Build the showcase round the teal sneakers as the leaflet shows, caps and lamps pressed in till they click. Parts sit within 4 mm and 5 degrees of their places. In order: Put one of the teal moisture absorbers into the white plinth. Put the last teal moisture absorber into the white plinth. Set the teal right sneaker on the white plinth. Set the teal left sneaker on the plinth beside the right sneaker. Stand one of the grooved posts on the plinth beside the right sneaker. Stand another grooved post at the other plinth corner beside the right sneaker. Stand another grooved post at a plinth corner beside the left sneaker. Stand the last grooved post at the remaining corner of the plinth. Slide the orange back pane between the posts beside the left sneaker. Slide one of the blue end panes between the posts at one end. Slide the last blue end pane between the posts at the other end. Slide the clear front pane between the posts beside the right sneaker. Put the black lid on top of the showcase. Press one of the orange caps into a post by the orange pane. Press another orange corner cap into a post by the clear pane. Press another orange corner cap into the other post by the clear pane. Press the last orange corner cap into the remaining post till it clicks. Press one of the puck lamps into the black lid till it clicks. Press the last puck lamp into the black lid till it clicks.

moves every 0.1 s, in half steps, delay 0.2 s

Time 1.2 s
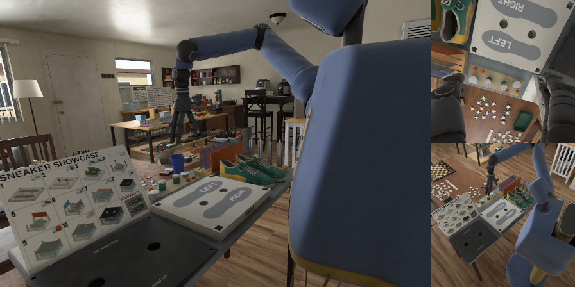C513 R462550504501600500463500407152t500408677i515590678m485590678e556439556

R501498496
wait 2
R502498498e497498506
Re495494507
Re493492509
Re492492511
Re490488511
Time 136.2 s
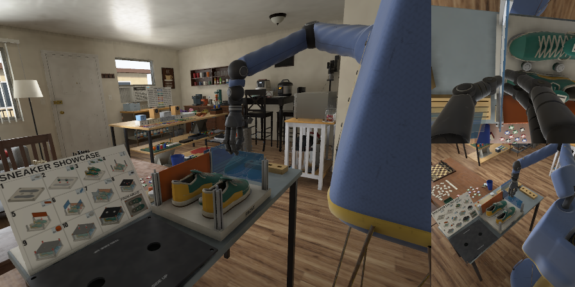C513 R518574511497600493441493420000t500489676i515509678m485509677e615443548

R501518496
hold
R500500498
hold
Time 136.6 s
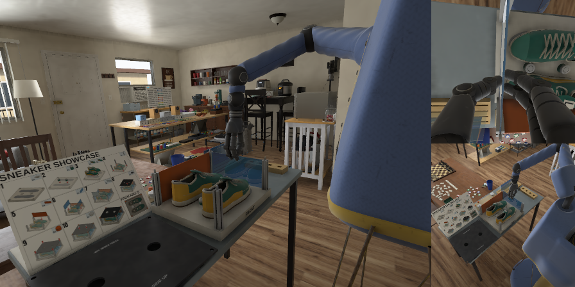C513 R518578511496600493441492420000t500489676i515509678m485509677e614446548

hold
R501500496t500516493i500486494m500488495
Rt500505498i500495498m500496498
Rt500499500i500501500m500501500
Rt500498500i500502500m500502500
Rt500497500i500503500m500503500
Rt500497500i500503500m500503500
Rt500497500i500503500
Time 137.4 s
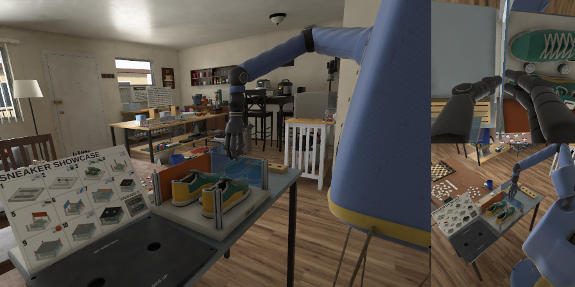C513 R518578511496600494441492420002t500487676i515511678m485512677e614446548

Ri500504500m500502500
R500492498m500502500
R500472498t500499501m500502501
R500452500500502500500
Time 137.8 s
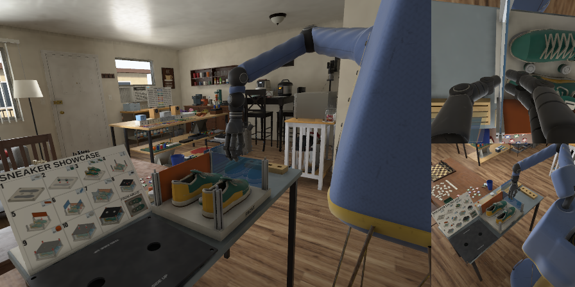C513 R518579511496600494441493420009t500484676i515515678m485514677e614446548

R496448516500512500500t500499500e513476494
R491458535500522500500
R487472553500530498500
R485482563502534498500
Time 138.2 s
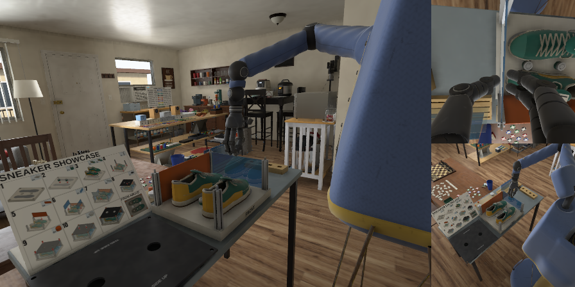C513 R517570514495600494436492424011t500483677i515516678m485516678e617441547

R483488564502536500500
R483488564502538500500
R485490565502538500500e500506502
R485490563502538500500e496506501
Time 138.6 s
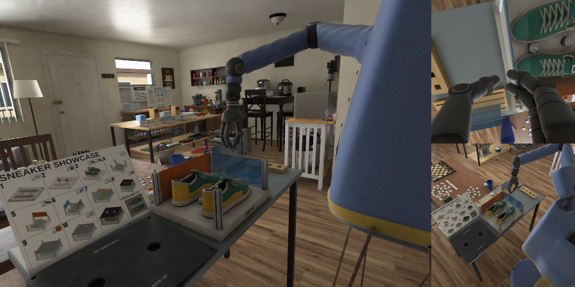C513 R514567528495600495419493442012t500482676i515516678m485516678e619442548

R483492564502538500500e492508501
R483494564502538498500e488512502
R483496564502536498500e486512502
R485496565502536500500e486512502
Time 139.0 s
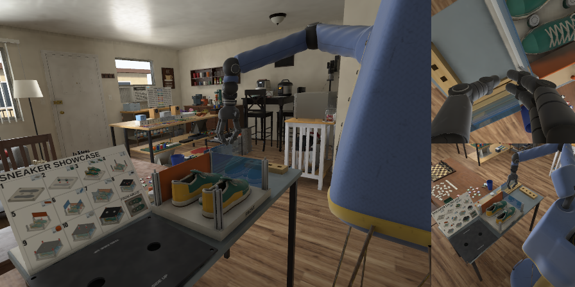C513 R510566542494600497406494467012t500482676i515516678m485516678e617443548

R485496565502538500500e486512502
R485494563502538500500e482514502
R483496562502536500500e476516501
R483498564502536500500e474516500
